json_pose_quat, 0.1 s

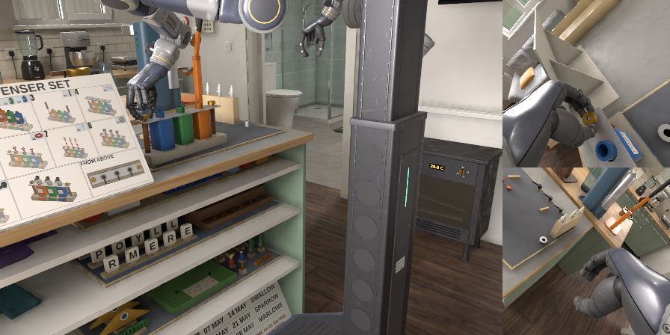R 388 -375 1146, 0 0 -100, 97 26 0, 34, tips 15 22 124, 24 72 126, 6 71 125, -10 40 66, -21 39 59. L 438 312 1027, 0 0 -100, -5 -100 0, 17, tips 15 -31 124, 24 -64 125, 6 -62 125, -10 -40 63, -21 -39 57. Base. Camera -580 916 1247, 67 -67 -32, -71 -70 -3
{"right": {"position": [0.388, -0.375, 1.146], "rotation": [0.001, -0.608, -0.794, -0.001], "gripper": 0.034, "thumb": [0.015, 0.022, 0.124], "index": [0.024, 0.072, 0.126], "middle": [0.006, 0.071, 0.125], "ring": [-0.010, 0.040, 0.066], "little": [-0.021, 0.039, 0.059]}, "left": {"position": [0.438, 0.312, 1.027], "rotation": [0.002, -1.000, 0.023, 0.001], "gripper": 0.017, "thumb": [0.015, -0.031, 0.124], "index": [0.024, -0.064, 0.125], "middle": [0.006, -0.062, 0.125], "ring": [-0.010, -0.040, 0.063], "little": [-0.021, -0.039, 0.057]}, "base": [0.000, 0.000, 0.000]}

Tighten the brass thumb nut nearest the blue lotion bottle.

{"right": {"position": [0.387, -0.375, 1.146], "little": [-0.021, 0.039, 0.058]}, "left": {"position": [0.437, 0.312, 1.027], "rotation": [0.001, -0.971, 0.238, -0.001], "gripper": 0.003, "thumb": [0.016, -0.044, 0.120], "index": [0.023, -0.056, 0.123], "middle": [0.005, -0.056, 0.123], "ring": [-0.010, -0.040, 0.060], "little": [-0.020, -0.040, 0.054]}}
